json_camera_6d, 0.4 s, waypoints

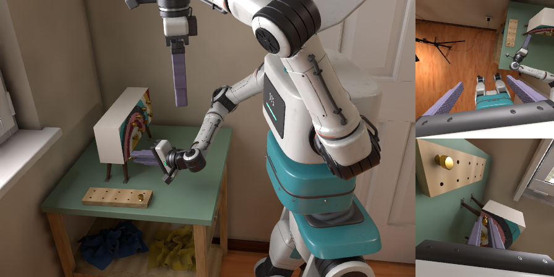R -253 65 1432, -82 -1 57, -35 -78 -52, 16. L -63 -115 924, 4 87 50, -11 -49 87, 128. Base. Camera 1630, -4 -87 -49
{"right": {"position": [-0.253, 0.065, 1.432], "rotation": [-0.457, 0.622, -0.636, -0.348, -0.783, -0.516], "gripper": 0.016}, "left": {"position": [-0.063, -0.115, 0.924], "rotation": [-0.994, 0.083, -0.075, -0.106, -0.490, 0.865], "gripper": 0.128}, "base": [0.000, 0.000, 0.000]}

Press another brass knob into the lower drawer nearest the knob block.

{"right": {"position": [-0.256, 0.037, 1.455], "rotation": [-0.750, 0.350, -0.561, -0.039, -0.871, -0.490], "gripper": 0.000}, "left": {"position": [-0.063, -0.115, 0.924], "rotation": [-0.994, 0.083, -0.075, -0.106, -0.490, 0.865], "gripper": 0.128}, "base": [0.000, 0.000, 0.000]}
